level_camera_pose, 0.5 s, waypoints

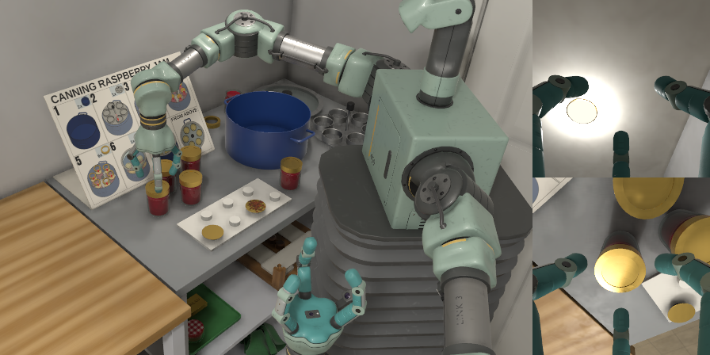R -221 819 1121, 0 100 0, 96 0 -29, 72, tips 0 -44 146, 38 22 146, -38 22 147. L 100 532 537, 0 -100 0, -19 0 98, 72, tips 0 44 146, 38 -22 146, -38 -22 146. Base. Camera 926, 3 58 81, 100 -6 0
R445705530500600500596500471072t500500500i500500500m500500500 L525633384500400500481500598072t500500500i500500500m500500500 B500500500

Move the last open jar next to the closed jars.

R450685549499600499588501453073t500499500i501501500m499500500
